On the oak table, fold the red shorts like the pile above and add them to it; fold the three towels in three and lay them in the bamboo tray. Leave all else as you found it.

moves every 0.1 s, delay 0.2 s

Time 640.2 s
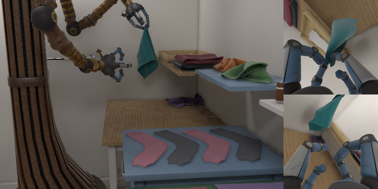C512 R475554729572507569569500427037t500473677i534500632m500530679r466500633e396489600 L505498807558582499418557492003t500508677i534500632m501485680r466500632e379499824

hold
hold
hold
hold
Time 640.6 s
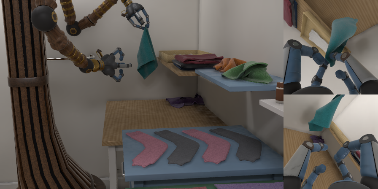C512 R475554729572507569569500427037t500473677i534500632m500530679r466500633e396489600 L505498807558582499418557492003t500508677i534500632m501485680r466500632e379499824

hold
hold
hold
hold
hold
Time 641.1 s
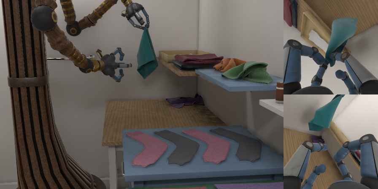C512 R475554729572507569569500427037t500473677i534500632m500530679r466500633e396489600 L505498807558582499418557492003t500508677i534500632m501485680r466500632e379499824

hold
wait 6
L497502497502503500500
L495505494504507500500
L494506491506509500500
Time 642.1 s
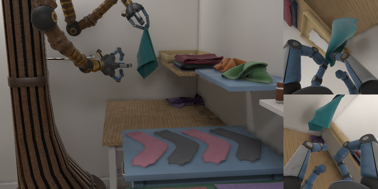C512 R475554729572507569569500427037t500473677i534500632m500530679r466500633e396489600 L505498806558582499418557493003t500508677i534500632m501485680r466500632e379499824

L493507490507510499500
L492509489507512499500
L492509490507513500500
L493509489508512500500
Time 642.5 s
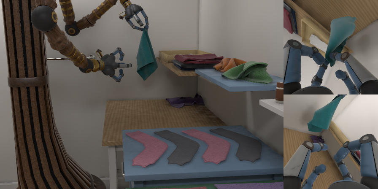C512 R475554729572507569569500427037t500473677i534500632m500530679r466500633e396489600 L503502802558581498419558510003t500508677i534500632m500485680r466500632e375498825

L493509489508512500500
L493508489507512501500
L493508490506511501500
L494507494506510500500
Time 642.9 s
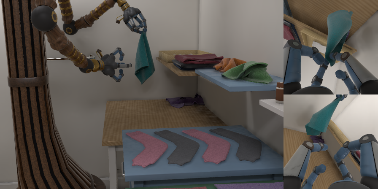C512 R475554729572507569569500427037t500473677i534500632m500530679r466500633e396489600 L500506798557582497423555532003t500508677i534500632m500485680r466500632e372496831

L499499506499499500500
R498500508
hold
L498496512496494500500
